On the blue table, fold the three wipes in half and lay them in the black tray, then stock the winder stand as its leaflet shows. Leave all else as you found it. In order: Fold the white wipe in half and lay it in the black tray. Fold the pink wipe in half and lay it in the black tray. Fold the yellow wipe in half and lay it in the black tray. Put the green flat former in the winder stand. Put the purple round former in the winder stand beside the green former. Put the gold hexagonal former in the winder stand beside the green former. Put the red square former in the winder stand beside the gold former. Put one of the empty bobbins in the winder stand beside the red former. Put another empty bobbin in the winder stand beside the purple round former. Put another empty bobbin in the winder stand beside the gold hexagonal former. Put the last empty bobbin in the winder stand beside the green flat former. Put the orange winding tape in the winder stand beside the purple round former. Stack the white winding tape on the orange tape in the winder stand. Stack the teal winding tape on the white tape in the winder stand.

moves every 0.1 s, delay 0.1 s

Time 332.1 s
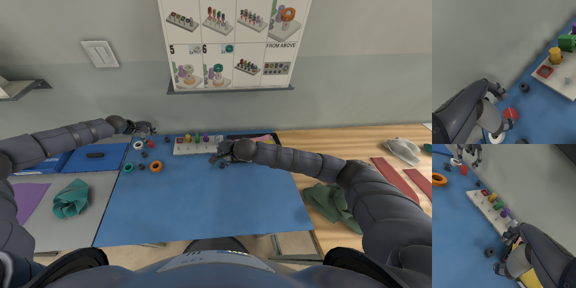C552 R510644334500600500463500593048t515515624i524578626m506578625r490540566l479539560e597598289 L412651370499600500481500402044t515482624i524424626m506424625r490460566l479461560e378569279 E500552

L493519499
L498518499
L500514500
L500509500
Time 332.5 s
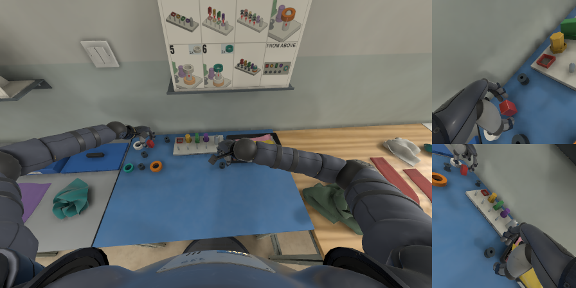C552 R510644334500600500463500593048t515515624i524578626m506578625r490540566l479539560e597598289 L409659369499600499481499402044t515482624i524424626m506424625r490460566l479461560e379572280 E500552

L500504500
hold
hold
Lt500499500i500502500m500501500
Lt500495500i500506500m500505500
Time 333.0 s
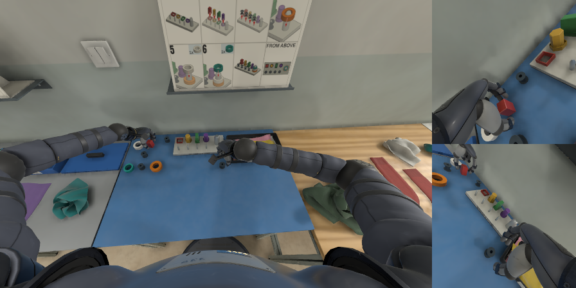C552 R510644334500600500463500593048t515515624i524578626m506578625r490540566l479539560e597598289 L409661369499600499481499402044t515482624i524424626m506424625r490460566l479461560e380574280 E500552

hold
Li500506500m500505500
Lt500497500i500506500m500505500
Lt500497500i500506500m500505500
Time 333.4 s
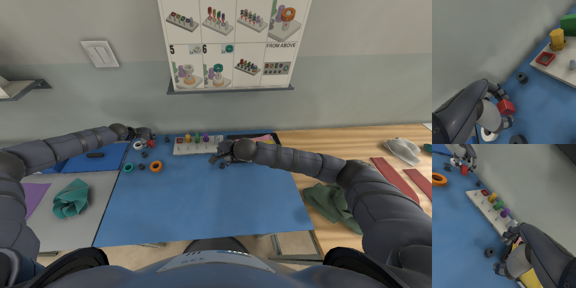C552 R510644334500600500463500593048t515515624i524578626m506578625r490540566l479539560e597598289 L409661369499600499481499402033t515478624i524431626m506429625r490460566l479461560e380574280 E500552

Li500506499m500505500
Lt499497500i500507499m500505500
Lt499497500i500501500m500505500
Lt500496500m500505500
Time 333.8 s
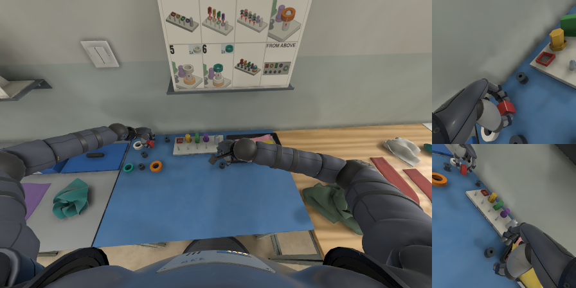C552 R510644334500600500463500593048t515515624i524578626m506578625r490540566l479539560e597598289 L409661369499600499481499402023t515475624i524438625m506435625r490460566l479461560e379574280 E500552

Lt500501500m500502500
Lt501495499i499504499m500503498l500500499
Lt501488497i499508498m500506497r500500497l500500497
Lt501483495i498510497m500507496
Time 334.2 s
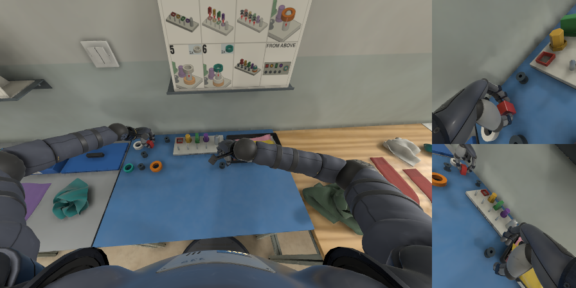C552 R510644334500600500463500593048t515515624i524578626m506578625r490540566l479539560e597598289 L409661369499600499481499402022t515474624i524438625m506437625r490460566l479461559e380574280 E500552

Lm500507497r500500497
Lt501484495m500508497r500500497l501499498
Lt501484496l501499498
Lr500500497l501499498
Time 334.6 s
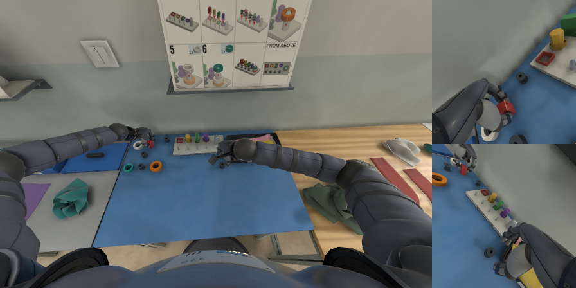C552 R510644334500600500463500593048t515515624i524578626m506578625r490540566l479539560e597598289 L409661369499600499481499402019t515472624i523438625m507438625r490460562l479460556e380574280 E500552

Lr500500497l500500498
hold
Lr500499497l500500498
hold
L500496500
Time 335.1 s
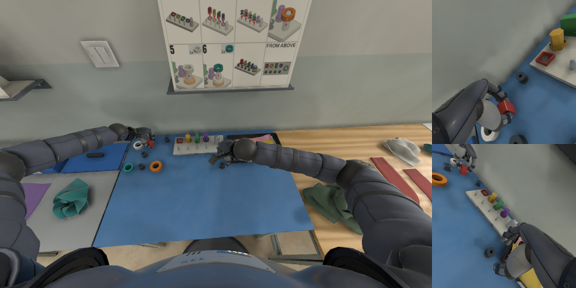C552 R510644334500600500463500593048t515515624i524578626m506578625r490540566l479539560e597598289 L409661369499600499481499402019t515472624i523438625m507438625r490460558l479460553e380574280 E500552

L500489500r499499499l500499498
L503483500
L506479500500499500500
L512479501500497500500r500498499e498491500
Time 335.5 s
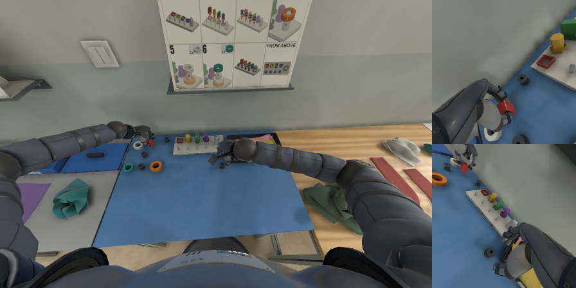C552 R510644334500600500463500593048t515515624i524578626m506578625r490540566l479539560e597598289 L409657369499600499481499402019t515472624i523438625m507438625r490459557l478459551e379572279 E500552

L518482503500496500500e502492505
L522487504500496500500e505496508
L524492504499495500500e507499509
L526495504499494499500e509501511
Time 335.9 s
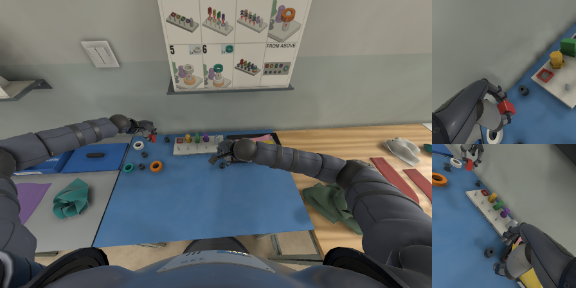C552 R510644334500600500463500593048t515515624i524578626m506578625r490540566l479539560e597598289 L416649370499600499487499401019t515472624i523438625m507438625r490457556l478459551e379569281 E500552

L527498505500494499500
L527499505500494500500
L527499504499493500500
L527499504499493500500
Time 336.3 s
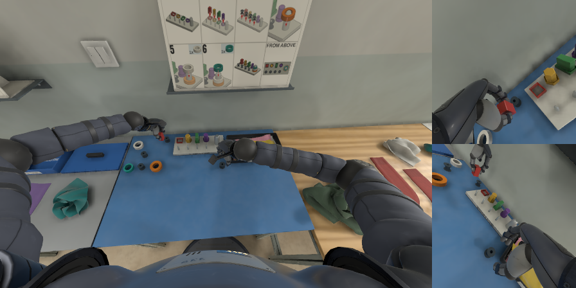C552 R510644334500600500463500593048t515515624i524578626m506578625r490540566l479539560e597598289 L428648373500600499496499400019t515472624i523438625m507438625r490457556l478459551e384570286 E500552

L527499505499494500500
L526500505499494500500
L526502504500495499500
L523505503500496499500
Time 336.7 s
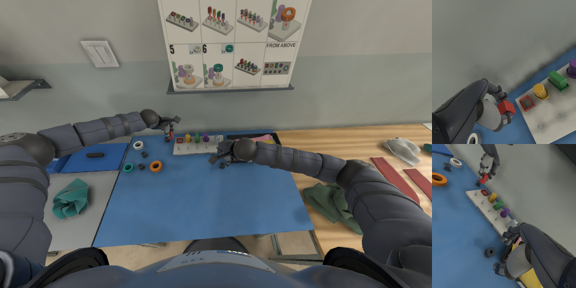C552 R510644334500600500463500593048t515515624i524578626m506578625r490540566l479539560e597598289 L440647374501600497506497400019t515472624i523438625m507438625r490457556l478459551e391573293 E500552

L517508502500497500500e515503511
L511508502e511501508
L506507501e507504504
L503505500500500500500
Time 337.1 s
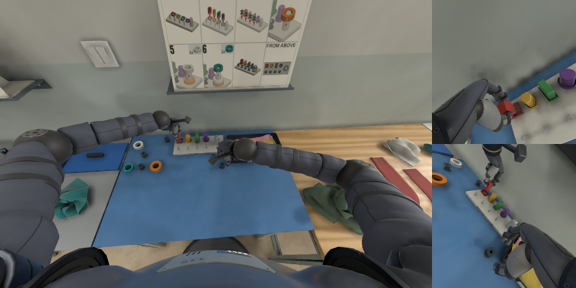C552 R509644334500600500463500593048t515515624i524578626m506578625r490540566l479539560e597598289 L448651376501600497511497401019t515472624i523438625m507438625r490457556l478459551e397575297 E500552

L501501500
L500500500
hold
hold
hold
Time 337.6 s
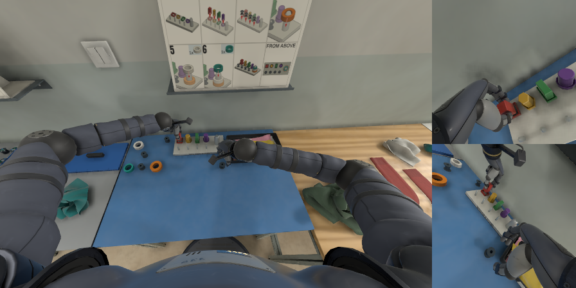C552 R510644334500600500463500593048t515515624i524578626m506578625r490540566l479539560e597598289 L449652376501600497511497401019t515472624i523438625m507438625r490457556l478459551e398576297 E500552

L500501500
L500502501499500499500
L500503501
L500503501
L500503500
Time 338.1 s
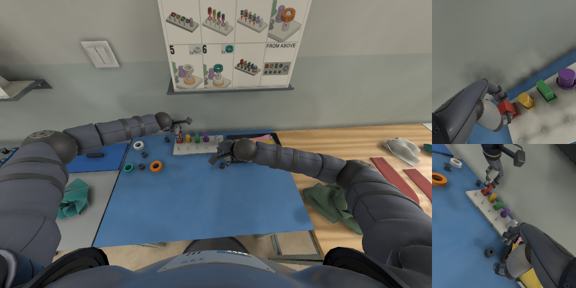C552 R510644334500600500463500593048t515515624i524578626m506578625r490540566l479539560e597598289 L449653376502600496511496401019t515472624i523438625m507438625r490457556l478459551e398576297 E500552

L500503500
L500503500
L500504500
L500504500
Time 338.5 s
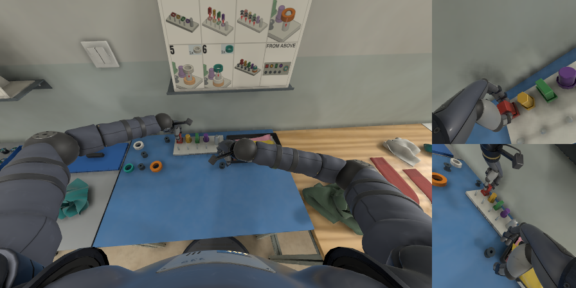C552 R510644334500600500463500593048t515515624i524578626m506578625r490540566l479539560e597598289 L449655376502600496511496401019t515472624i523438625m507438625r490457556l478459551e399577297 E500552

L500504500t500484495i500507498
L500499500
hold
hold
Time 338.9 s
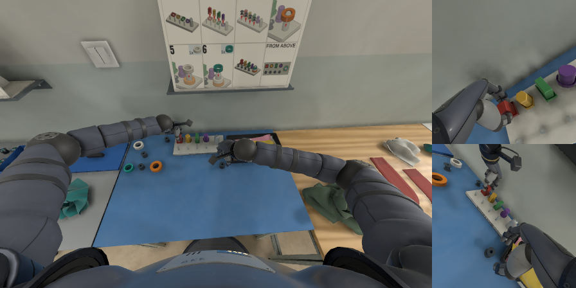C553 R510644333500600500463500593048t515515624i524578626m506578625r490540566l479539560e597598289 L449656376502600496511496401019t515472624i524439625m507438625r490457556l478459551e399578297 E500552

hold
hold
hold
L500500500
L500500500500499501500
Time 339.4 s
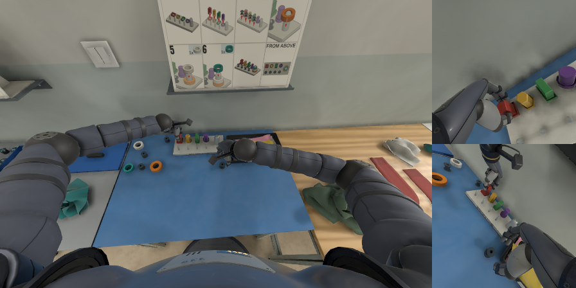C552 R510644334500600500463500593048t515515624i524578626m506578625r490540566l479539560e597598289 L449655376502600496511496401019t514472624i524439625m507438625r490457556l478459551e399578297 E500552

L500501500
L500502500
L499502499t502484496m499508497
L500502499
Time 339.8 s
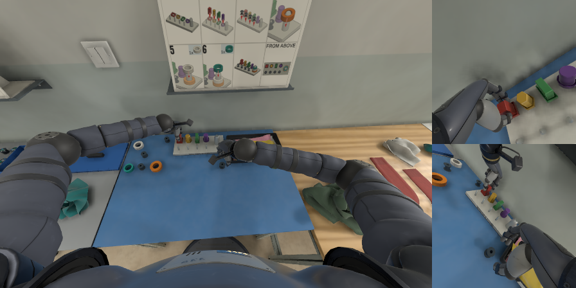C552 R509644334500600500463500593048t515515624i524578626m506578625r490540566l479539560e597598289 L449656376501600496512496401019t514472624i524439625m507438625r490457556l478459551e399578298 E500552

L500503500
L500503500
L500502500
L500502500
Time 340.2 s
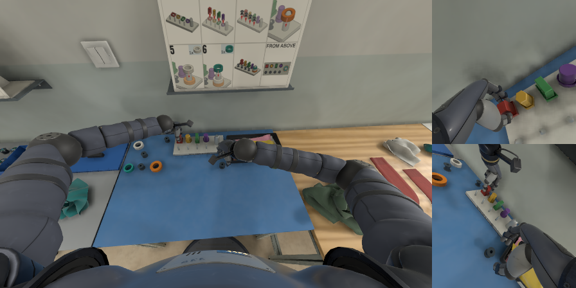C552 R510644334500600500463500593048t515515624i524578626m506578625r490540566l479539560e597598289 L449657376501600496512496401019t515472624i525439625m506438625r490457556l478459551e400579297 E500552

L500502500
L500503500
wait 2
L500500500
hold
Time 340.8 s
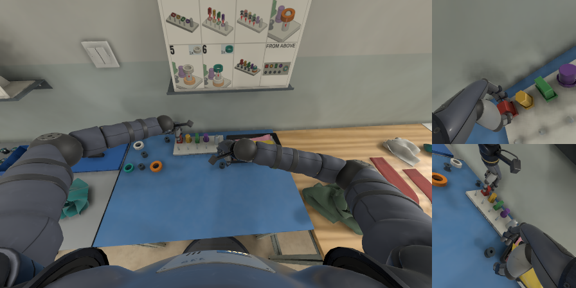C552 R510644334500600500463500593048t515515624i524578626m506578625r490540566l479539560e597598289 L449657377501600497512496401019t515472624i524439625m506438625r490457556l478459551e400579298 E500552

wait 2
Lm499507497
Lt501492498i499503499m500503499
Lt500501500i500499500m501500500
Lt500502500i500498500m500498500
Lt500503500i500497500m500497500
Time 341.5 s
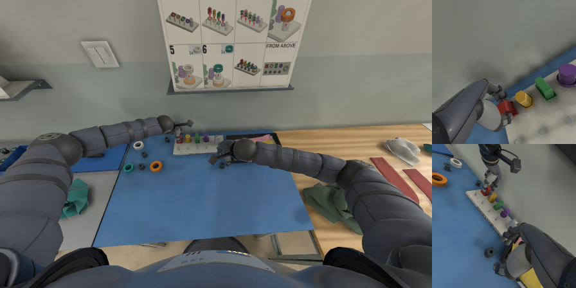C552 R510644334500600500463500593048t515515624i524578626m506578625r490540566l479539560e597598289 L449657377501600496512496401022t515474624i524438625m507437625r490457556l478459551e400579298 E500552

Lt500503500i500496500m500496500
Lt500506500i500491500m500492500r500502502l500501501
L500500500t500503500r500501504l500501503
Lr500502507l501502507
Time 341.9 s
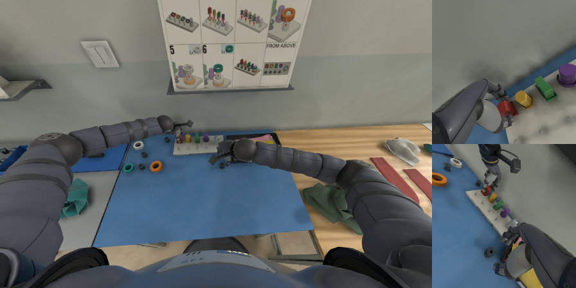C552 R510644334500600500463500593048t515515624i524578626m506578625r490540566l479539560e597598289 L449657376501600496512496401033t515478624i524431625m507431625r490458557l478459551e400579298 E500552

hold
Li499500500r500500504l500500503
L500498500r500500502l500500502
L500494500r500500502l500500502
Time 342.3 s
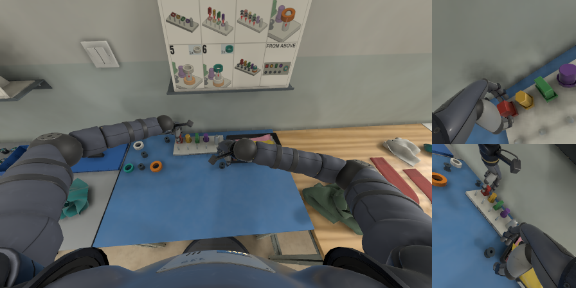C552 R510644334500600500463500593048t515515624i524578626m506578625r490540566l479539560e597598289 L449657376501600496512496401036t515479624i524428625m506428625r490459563l478460557e400579298 E500552

L499488499501501500500
L498484498501502501500r500500502
L497483496501506501500r500501501
L496485494501511502500
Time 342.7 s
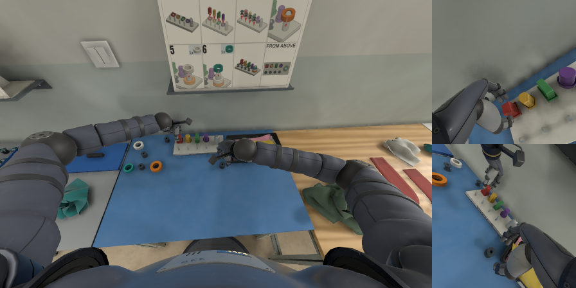C552 R510644334500600500463500593048t515515624i524578626m506578625r490540566l479539560e597598289 L448652376501600497509497400036t515479624i523428625m506428625r490459566l479461559e398577297 E500552

L495489494501514503500
L494491494502516503500t500501500i500498500m500499500
L494494494502516502500t500503500i500497500m500497500
L494496496501516502500e491490495
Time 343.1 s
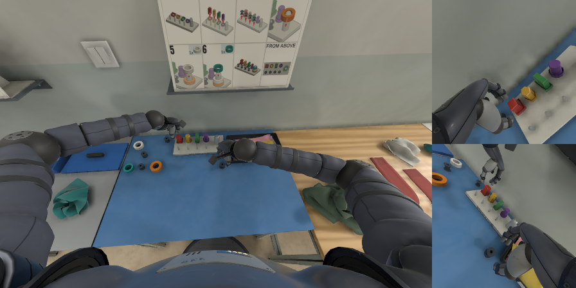C552 R510644334500600500463500593048t515515624i524578626m506578625r490540566l479539560e597598289 L446647373496600500487500401037t515479624i523427625m506427625r490460566l479461559e392573294 E500552

L493498497501515503500
L493499498501515503500
L494499497501516502500
Rt500502500i500499500 L494499497501516502500
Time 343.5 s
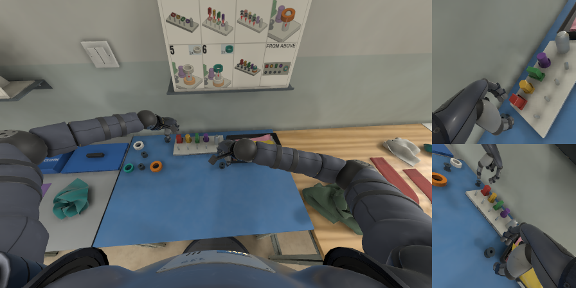C552 R510644334500600500463500593048t515515624i524578626m506578625r490540566l479539560e597598289 L443646372492600503463500407042t515482624i523425625m506425625r490460566l479461559e388570291 E500552

R500501500500499500500t500504500i500498500m500499500 L493499497501515502500
R499504501500497500500t501509499i500496499m500497499r500501499l500501499 L493499497501515502500
R499508503500495500500t500503500i500498500m500499500r500501500l500501500 L494499498501516503500
R499510504500494500500t501507499i500496499m500496499r500501499l500500499 L493500498501516503500
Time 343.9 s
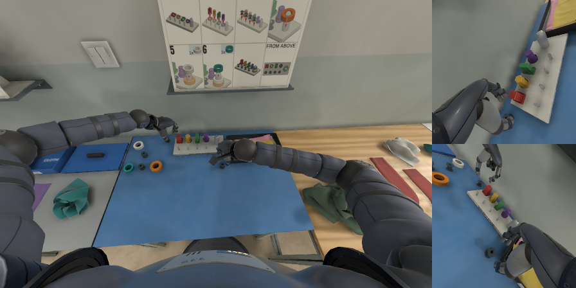C552 R509646334500600500460500592040t515521624i524575625m506576625r490540565l479539559e597598289 L440646371490599507442500418042t515482624i523425625m506425625r490460566l479461559e386567289 E500552

R498511504500493500500t500497501i500500501m500499501r500500501l500500501 L492501499501516502500
R498512503500492500500 L492502502502516502500
R498512503500492500500 L492504505502516502500
R499511503500493500500 L492505506502516501500
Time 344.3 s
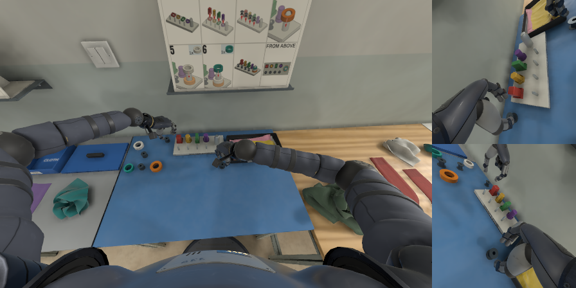C552 R509651336500600500450501586040t515520625i524575626m506575625r490540566l479539560e598598289 L436646372489599512424500435042t515482624i523425625m506425625r490460566l479461559e385567288 E500552

R499511503500495501500 L492505506503516501500
R499512502 L492504506503516501500e505510503
R499513500500499500500 L492504506502516501500
R500513499 L492505507502516502500
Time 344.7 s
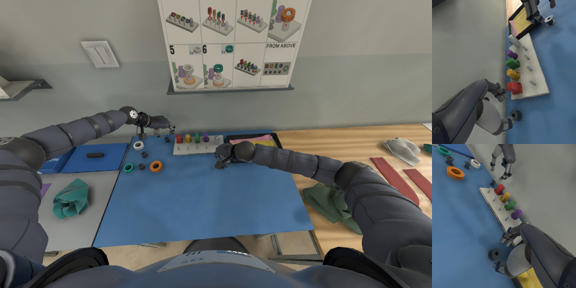C552 R508656337500600500445500583041t515519625i524575626m506575625r490540566l479539560e597599288 L433648375491598518411501455042t515482624i523425625m506425625r490460566l479461559e386572289 E500552

R500512500 L493508506503515501500
R500510500 L494511506502513501500
R500508500 L496515505501510501500
R500506500 L499518504500507500500
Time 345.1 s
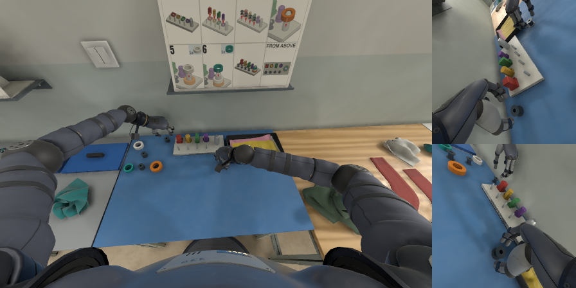C552 R508661337500600499444500583041t515519625i524575626m506575625r490540566l479539560e596601287 L430652378494597523403500475042t515482624i523425625m506425625r490460566l479461559e391578291 E500552

R500503500 L500519502
L500517501500501501500
L499514500
L500510500
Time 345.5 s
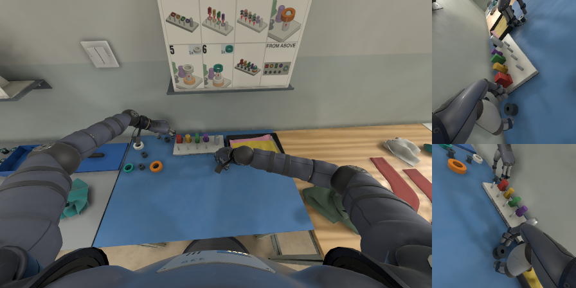C552 R508662337500600500444500583041t515519625i524575626m506575625r490540566l479539560e596602287 L430660379495597523402500480042t515482624i523425625m506425625r490460566l479461559e397584294 E500552

L500505500
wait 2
L500500500
hold
Rt500502500i500497500m500499500 Lt500499500m500501500
Rt500506500i500493500m500495500 Lt500495500i500505500m500505500
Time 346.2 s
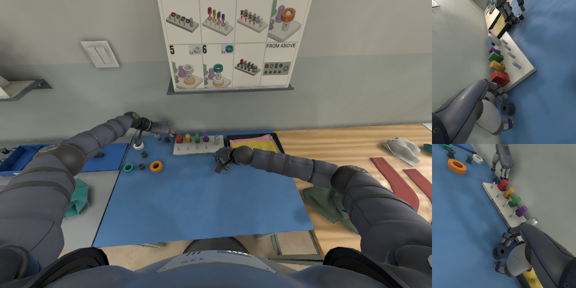C552 R508662337500600500444500583041t515519625i524575626m506575625r490540566l479539560e596602287 L430663379495597523402500480042t515482624i523425625m506425625r490460566l479461559e399585294 E500552

hold
Rt500506500i500492500m500495500 Lt500495500i500505500m500505500
Rt500505500i500492500m500495500 Lt500496500i500505500m500505500
Rt500505500i500492500m500495500 Lt500497500i500505500m500505500
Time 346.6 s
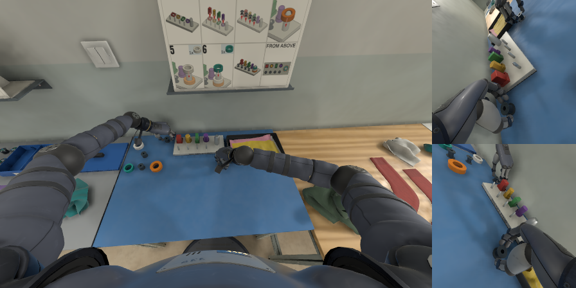C552 R508662337500600500444500583030t515525625i524568626m506570625r490540566l479539560e596602287 L430663379495597523402500480032t515477624i523430625m506430625r490460566l479461559e399585294 E500552

Rt500505500i500492500m500495500 Lt500497500i500505500m500505500
Rt500505500i500492499m500495500 Lt500497500i500505500m500505500
Rt500506500i500492499m500495500 Lt500496500i500505500m500505500
Rt500506499i500492499m500494499 Lt500496500i500505500m500505500
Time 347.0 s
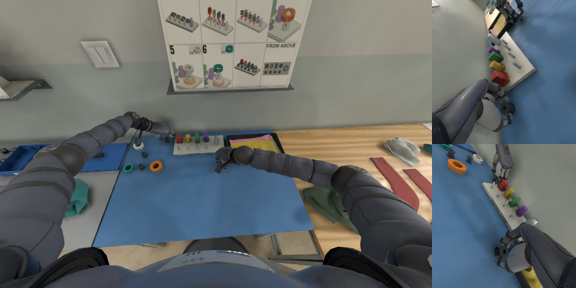C552 R508662337500600500444500583016t515530625i524558626m506564626r490540566l479539560e596602287 L430663379495597523402500480023t515474624i523436625m506435625r490460566l479461559e399585294 E500552

Rt500506500m500494500 Lt500502500i500505500m500499500
Rt500504498i499499499m500498499 Lt500499500i500501500m500501500
Rt500509497i499498498m500497498r500500498l500500498 Lt501493499i500502499m500503499r500500499l500500499
Rt501514495i498497498m500494496r500500497 Lt501487497i499503499m500506498r500500497l501500497
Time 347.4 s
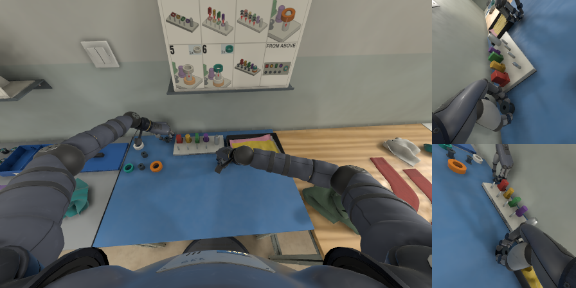C552 R508662337500600500444500583008t516533625i524552626m506561626r490540566l479539560e596602287 L430663379495597523402500480020t515474624i524440626m506438625r490460566l479461559e399585294 E500552

Ri499495498l501500497 Lt501492498i499502499m500503499
Rm500493497r500500497 Lt500496499i499503499r500500497
Rt500511497m500492497r500500497l501501498 Lt500497499i500504498r500500497l500500498
Rl501500498 Lt500496499m500502499l500500498
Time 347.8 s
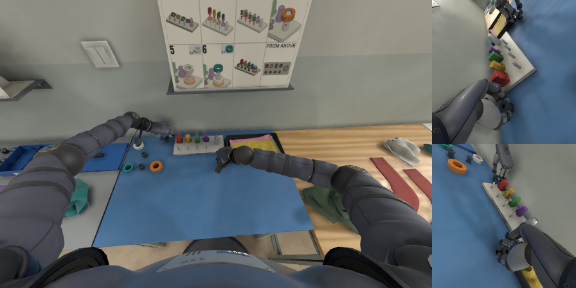C552 R508662337500600500444500583006t516536624i524552625m506562625r490540563l479540557e596602287 L430663379495597523402500480013t515468624i523440625m506441625r490460563l479461557e399585294 E500552

Ri499497499r500500497l500500498 Lr500500497l500500498
Lt501494499i499504499m500503499r500500497l501499498
Rr500500497l500500498 Ll501499498
Rt500510497 Lt501493498i499505499r500499498l500499498
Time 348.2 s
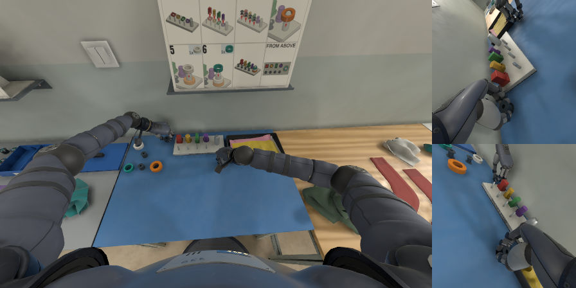C552 R508662337500600500444500583005t516536624i524551625m506562626r490540560l479540555e596602287 L430663379495597523402500480012t515468624i524441625m507442624r490460560l479460554e399585294 E500552

Rt500505499i499499500m500496499r500500499 Lt501492498m499503499
Rt500499500i500501500m500501500r500500501l500500501 Li499506499r500499498l500499499
Rt500498500i500502500m500502500 Lm500504499r499499499l500499499
Rt500497500i500503500m500503500
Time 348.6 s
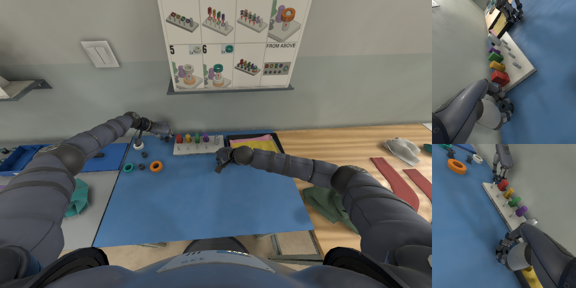C552 R508662337500600500444500583007t516535624i524552625m506563626r490540559l479540553e596602287 L430663379495597523402500480012t515468624i524441625m506442625r490459557l479459552e399585294 E500552

Rt500497500i500504500m500504500
Rt500493500i501512501m500507500r500500502l500500502 Li499506498r500498499
Ri500512501m500503500r500501503l500499503
Rt499495500m500500499r500500504l501499504
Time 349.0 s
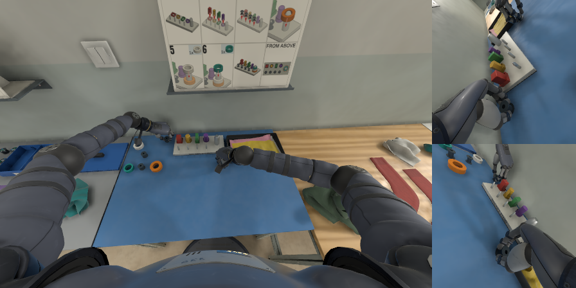C552 R508662337500600500444500583016t516531624i524557625m506567626r490540560l478540555e596602287 L430663379495597523402500480012t515468624i524441625m507442625r490458557l478458551e399585294 E500552

Rr499501503
Rt499500500m500498500r500500502
Rt500495500i500505500m500504500r500500502l500500501 L500497500
Rt500499500i500502500m500501500l500500501 L500493499
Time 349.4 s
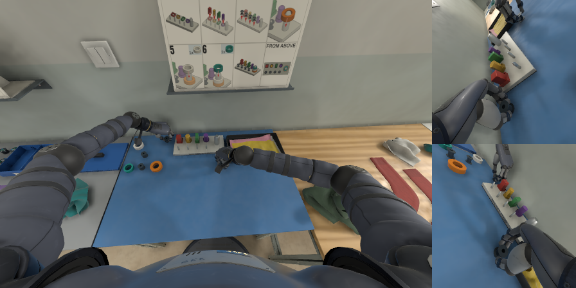C552 R508662337500600500444500583025t515527624i524567626m506568625r490541564l479539559e596602287 L430663379495597523402500480011t515468624i524441625m507443625r490457556l478458551e399585294 E500552

Rt500492500i500508500m500507500 L500488497
L500484496500498500500
Rm500505500 L502482494500496500500e484485494
L503483492500493500500
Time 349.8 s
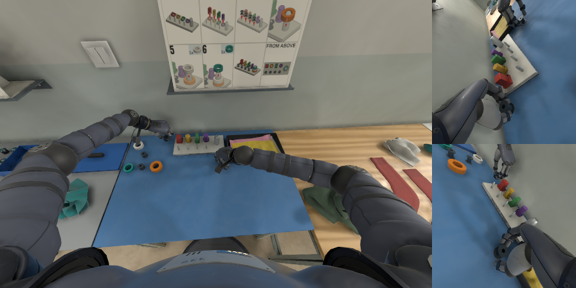C552 R508662337500600500444500583038t515521624i524574626m506573625r490540566l479539559e596602287 L430658378495597523402500479011t515468624i524441625m507443625r490457556l478458551e395583292 E500552

L504485490500491499500
L505487489500491499500
L507490489499490498500
L510493488498489497500t501491498
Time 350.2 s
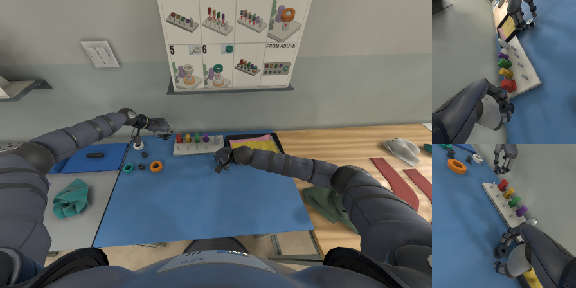C552 R508662337500600500444500583042t515519624i524575626m506575625r490540566l479539559e596602287 L431651374492597522406500467011t515468624i524441625m507443625r490457556l478458551e387576288 E500552

L512496488498488497500
L513496489499488496500
L512496488498488496500t501489497i499507498e494486497
L512497488498487496500
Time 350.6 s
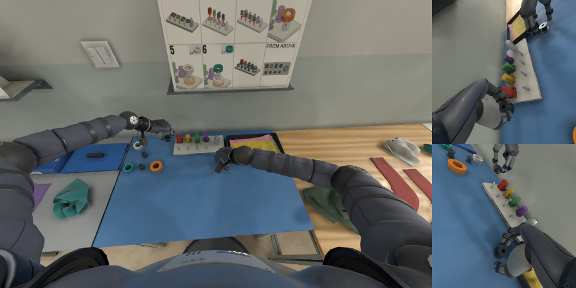C552 R508663337500600500444500583042t515518624i524575626m506575625r490540566l479539559e596602287 L436649368494598518413504450011t515468624i524441625m507443625r490457556l478458551e383572285 E500552

L513497488498487496500
L513497488498488496500
L514498490498489497500
L515500491498489498500
